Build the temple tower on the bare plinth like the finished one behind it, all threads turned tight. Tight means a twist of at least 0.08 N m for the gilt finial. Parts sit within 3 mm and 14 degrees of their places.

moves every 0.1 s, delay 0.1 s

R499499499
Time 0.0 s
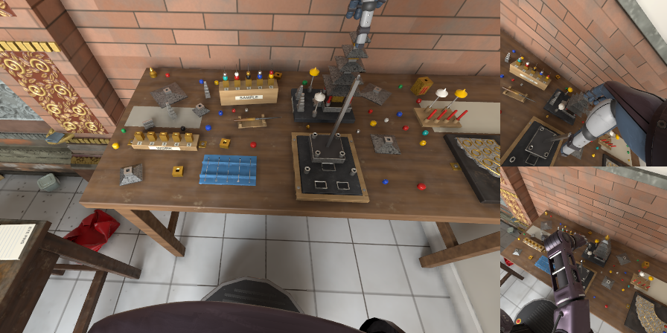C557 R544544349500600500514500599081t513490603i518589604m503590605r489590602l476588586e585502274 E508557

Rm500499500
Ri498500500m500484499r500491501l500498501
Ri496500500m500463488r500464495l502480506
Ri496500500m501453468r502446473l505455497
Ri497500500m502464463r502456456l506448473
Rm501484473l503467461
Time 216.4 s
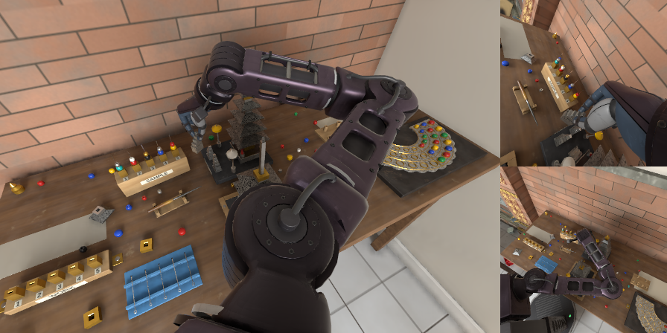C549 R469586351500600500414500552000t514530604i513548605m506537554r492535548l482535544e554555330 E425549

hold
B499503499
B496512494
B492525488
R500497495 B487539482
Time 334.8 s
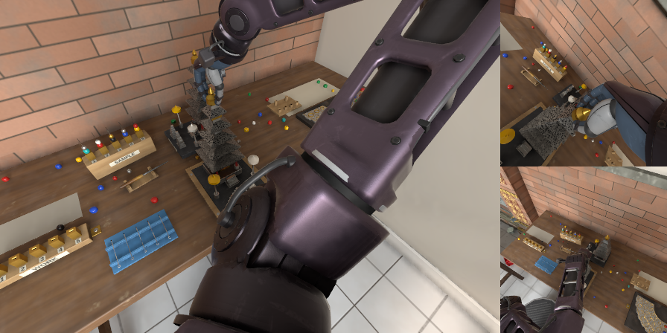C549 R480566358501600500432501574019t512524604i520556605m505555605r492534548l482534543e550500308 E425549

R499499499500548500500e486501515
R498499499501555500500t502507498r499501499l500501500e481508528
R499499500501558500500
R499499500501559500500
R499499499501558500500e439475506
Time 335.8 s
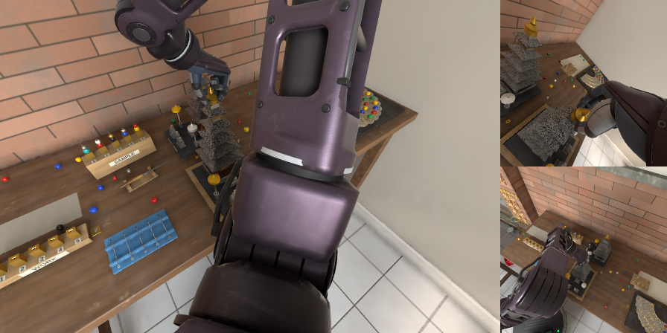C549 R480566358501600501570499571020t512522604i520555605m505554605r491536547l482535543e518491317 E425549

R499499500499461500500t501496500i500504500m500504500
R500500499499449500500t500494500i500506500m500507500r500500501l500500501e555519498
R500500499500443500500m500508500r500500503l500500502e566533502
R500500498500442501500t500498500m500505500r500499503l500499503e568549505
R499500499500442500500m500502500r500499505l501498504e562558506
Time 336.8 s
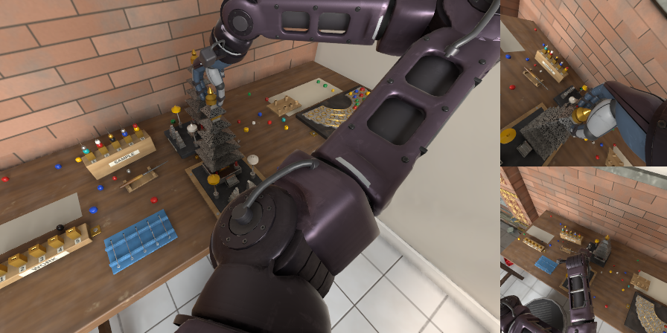C549 R480566358500600499420500560033t512516604i520561605m505562605r491534554l482533548e559521318 E425549

R498500500501442499500l500500501
R498500499501442499500t500505500i500495500m500495500l501500502e479517526
R498499499501442500500e473498523
R499499498500446500500t500505500i500495500m500495500e469484520
R499500499500460500500t500504500i500497500m500495500e473473511
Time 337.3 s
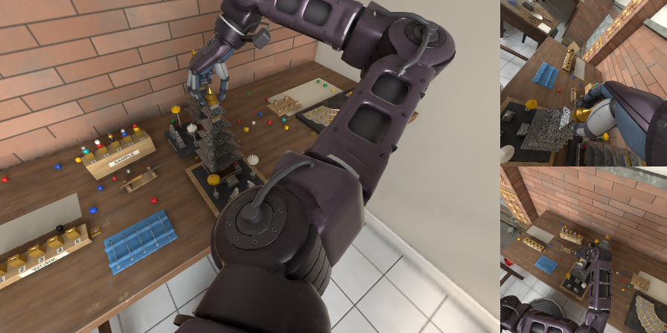C549 R480566358500600500409500458024t513521604i520557605m505558605r492534556l482533550e551532330 E425549

R499500499500477500500t500504500i500501500m500495500e480467502
R499500499501499500500t500499500i500501500m500498500
R499500499501519500500t500504499i500497499m500499499
R500500499500539500500t500509498i499494499m500497499r500500498l500500498
R501500499500551500500t500508498m500498499e525486471
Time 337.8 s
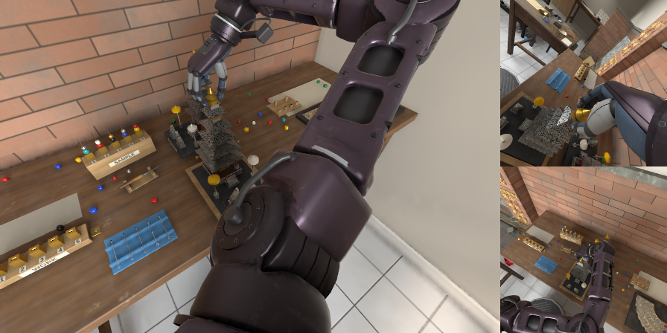C549 R479566358500600500410500456021t513522604i520556605m506556605r492534556l482533550e548523329 E425549

R500499499501557500500t501508498m500497499r500500497e524488470
R500499499501558500500m499496498l501500498e515480470
R500499500501559501500r500500498
R499499499501555501500r500500498l501500498e476439465
R499499498500547500500r500500498l500500498e476457478
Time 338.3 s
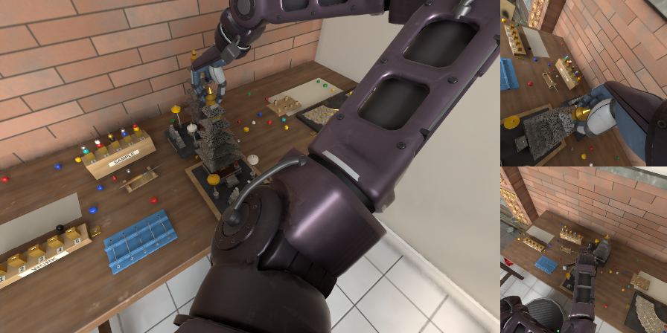C549 R480566358501600500413500550020t513524604i520556606m505556605r492534552l483533547e555510313 E425549

R499500499500540500500e484481493
R500500500500540500500t501506499r500500498l500500498e488493503
R499500499501547500500e487500514
R499500500501554500500e483508527
R499499500501558500500i499494498r500501498l500501499e470502528
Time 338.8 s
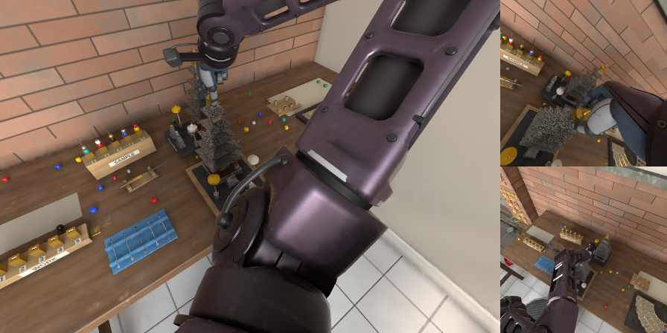C549 R479566358501600500481501598020t513524604i520556606m505556605r492533549l482533544e544499313 E425549

R500499500501558500500
R500499499501558500500e441475505
R500499499501554500500t500508498i500496499r500501499l500501499e440475499
R500499499501542500500
R500499499500524500500t500505499i500498500m500499500
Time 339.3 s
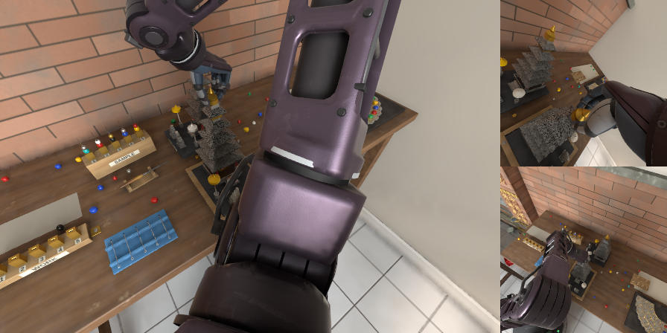C549 R480566358501600500566499575019t512523604i520555605m505555605r492535547l482535543e520491317 E425549

R501499499500503500500t501501500i499499500m500499500l500500501
R501499499500483500500t501498500i499501500m500501500r500499501l500499501
R500500499500463501500t501496500i499504500m500503500
R501500499500450500500t500495500i500505500m500505500
R501500499500443500500m500504500e565532501
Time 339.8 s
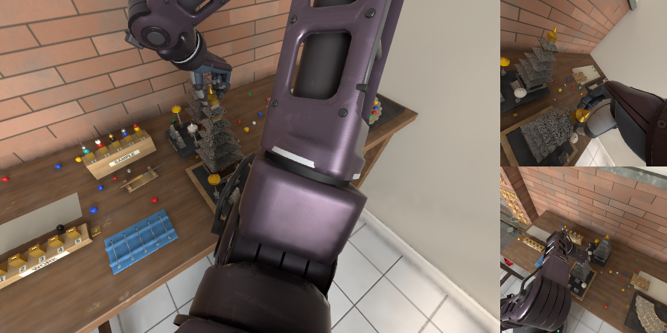C549 R480566359500600500537500593027t513519605i519558605m505558605r492534548l482534544e530493316 E425549

R500500499500442500500i500503500r500500502l501499502e569549506
R499500499500442500500i500502500m500501500r500501504l501499503e564561508
R498500499500442500500m501501500r500500504
R498499499500442499500
R498499499500442499500r500500502l500500501e524541503
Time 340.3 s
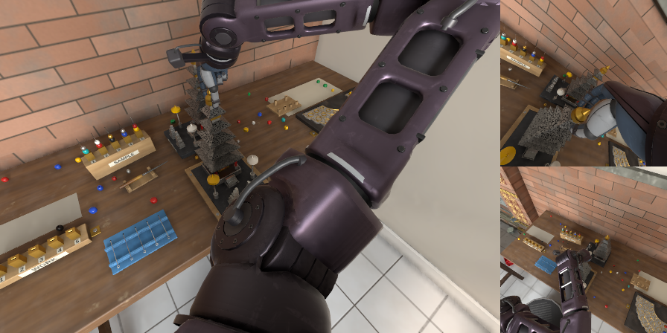C549 R479566358500600500450500587032t513517605i520561605m505561605r492534552l482533546e554513317 E425549

R499499499500443500500l500500501
R499500500500442500500r500500502l500500501
R499500500501441500500l500500501
R498500499501441500500t500506500i500495500m500496501r500500502l500500503e480519526
R498499498500442499500e473498523
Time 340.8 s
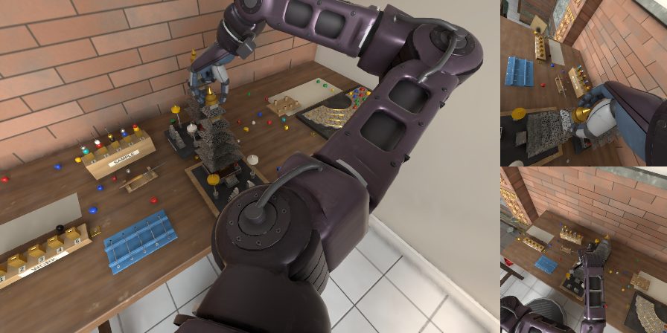C549 R479566358500600500400500496031t513518605i520561605m506561605r492534555l482533549e556536326 E425549

R499499498500446499500t500506500i500495500m500495500e469484520
R499499499500458500500t500505500i500494500m500494500e472474512
R499500500500473500500t500505500i500494500m500496500e478469504
R499500499501487500500t500502499i500498499m500499499
Rt500507498i499496498m500497498r500500499l500500498
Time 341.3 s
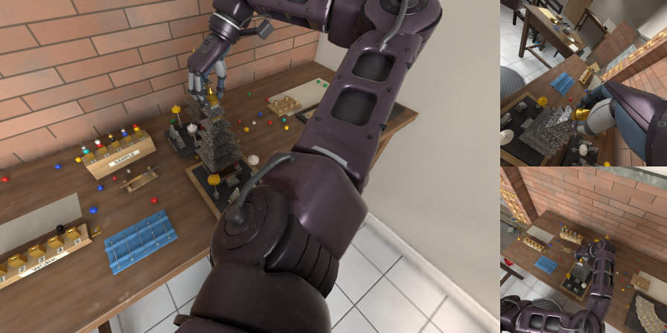C549 R480566358501600500420500440020t513523605i520555606m506556606r492534555l482533550e546526331 E425549

Rt501510497i499496498m500496498r500500497
Rl501500498
Ri499494499l501500498
R500499499500506500500r499500498e503495496
R500499498500515500500r499500498l500500498
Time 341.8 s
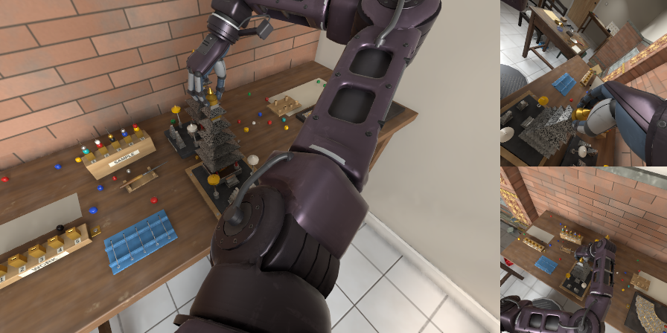C549 R479566358500600500420500440019t513524604i520555606m506555605r492534552l483533547e546524331 E425549

R500499498500530500500r500500498l500500498
R499500499500545500500e523485474
R500500499500555500500r500500498l500500498e526489471
R500500499501558500500e521485470
R500500499501558500500e510474470
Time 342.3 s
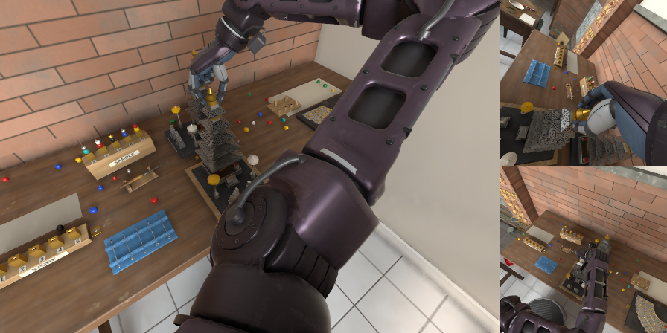C549 R479566358501600500400501500019t512524604i520555606m506556605r492534550l482533545e553519322 E425549

R500499499501557500500m499495498r500501498l500501499
R499499499500552500500e474444469
R499500498500545500500e476462482
R499500499501541500500e484484496
R499500500501544500500r500501499l500501499e487495508
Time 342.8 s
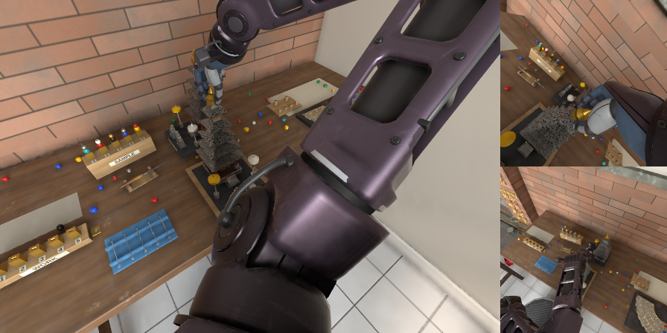C549 R480566358501600499436501577019t512524604i520556606m505555605r492535548l482534544e549499308 E425549

R499500499501551500500e485504521
R499499500501557500500e477506529
R499499500501558500500
R499499500501559500500e447482514
R499499499501557500500m500498500e438474502
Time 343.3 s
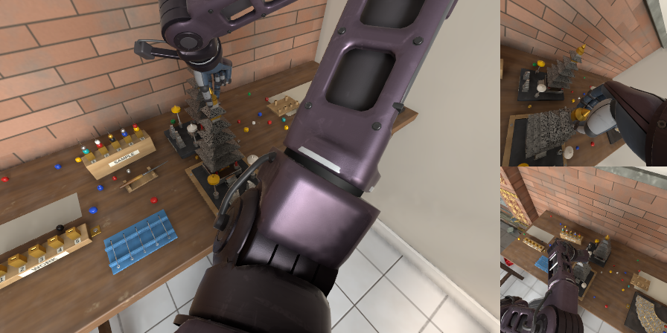C549 R479566358500600500521500598019t513523604i520555606m505554605r492536547l482535543e538498316 E425549

R499499499501548500500
R499499499500534500500t501508498
R500499500500513500500t501504499i500498499m500499499
R500499499500493500500t501499500i500501500m500500499
R500499499500472500500t501497500i500503500m500502499e525503495
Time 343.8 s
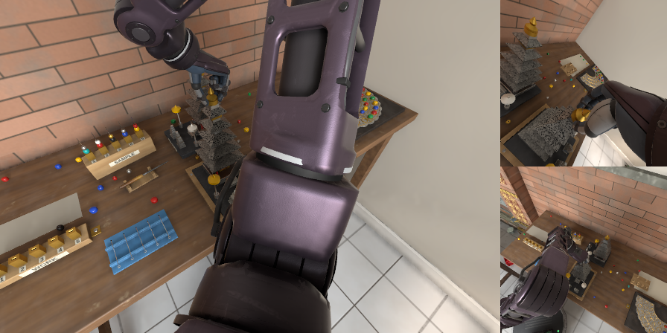C549 R480566358501600500571499571020t512523604i520555605m505554605r492536547l482535543e518491317 E425549

R500499499500456500500t501496500i500505500m500504500
R501500499499446500500t500494500i500506500m500507500r500499502l500500501e561525499
R500500499499442500500t500496500r500499505l501498504e570542505
R500500499500442500500t500498500i500502500r500499504l500499503e568556508
R499500499500442500500m501501501l501498505e557556504
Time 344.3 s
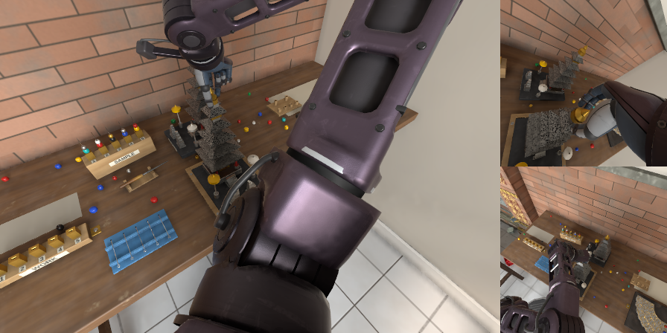C549 R480566358500600500497501600033t512517604i520562606m505562605r492534550l482534545e540500317 E425549

R498500498500443500500r500500502
R498499499500443500500l500499503
R498499499500442500500r500500502
R499500500500442500500l500500501
R499500500501442500500r500500502
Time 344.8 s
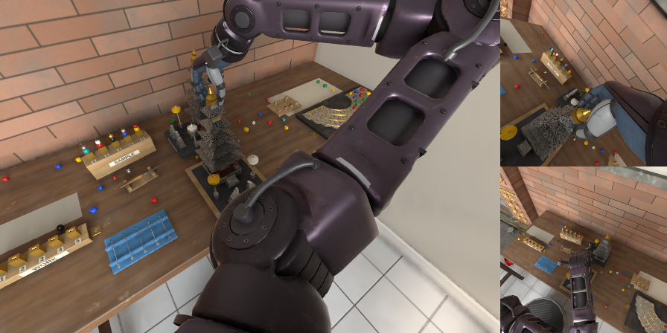C549 R479566358500600499411501545033t513517604i520562606m506562606r492534553l482533549e560527320 E425549

R499500500501441500500t500502500i500497500m500497500r500499502e485532527
R499499499501441499500t500505500i500494500m500494500e476511526
R498499499500442499500e470492523
R498500498500452500500t500504500i500494500m500494500e470480517
R499500499500466500500t500504500i500499499m500499499e475470507
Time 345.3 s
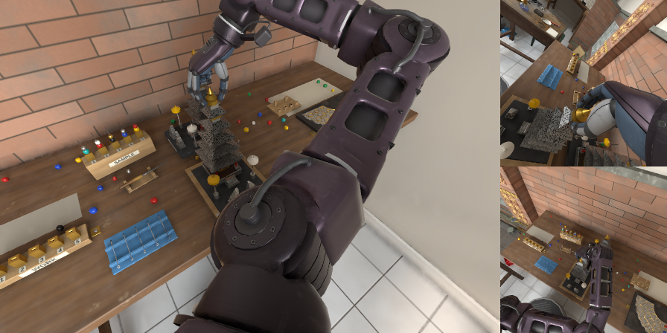C549 R479566358501600500412500453023t513521604i520556606m506556606r492533555l482533550e549531331 E425549

R500500499500487500500t500502500e487470497
R500499499501506500500t500504499i500497499m500497499
R499500499501528500500t500508498i499494499m499494499r500500498l500501498
R499500499501545500500l501500498e524488475
R500500499500555500500t501506499i500497500m500496499r500500497l501500498e526487470
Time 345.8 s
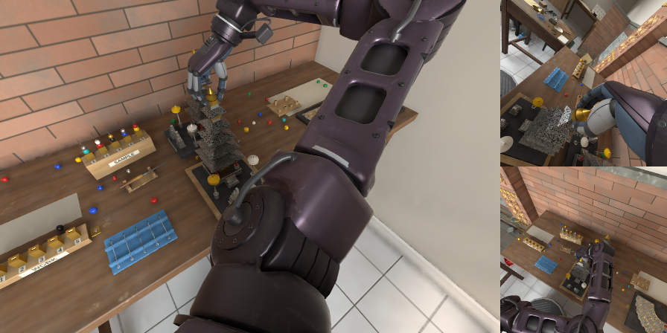C549 R479566358501600500404501471020t513523604i520554605m505555605r492533554l482533548e551520325 E425549

R500500499501557500500i500497500l501500498e521485470
R500500500501558500500t501507498i500496499m500495498r500500498l500500498e510474470
R500499500501558501500t501507498i499495499r500500498l500500498
R500499499501553501500r500500498l500500498e475442468
R499500498500545500500r500500498e476461482
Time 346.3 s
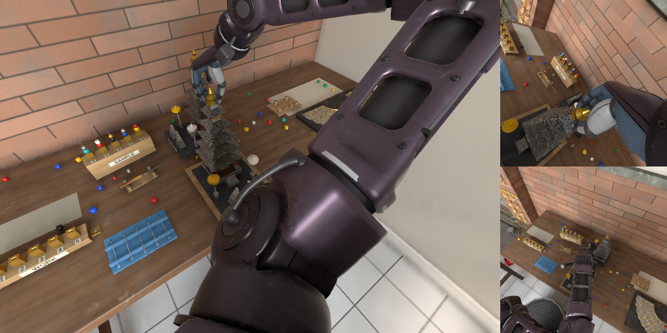C549 R480566358500600500417500556019t514523604i521555606m505555605r492533551l482533546e554508312 E425549

R499500499500540500500i499494498r500500498l500501498e484483496
R500500500500544500500m500494498e486495508
R500500499501551499500e485504521
R499499500501556500500r499501499l500501499e477506529
R500499500501559500500
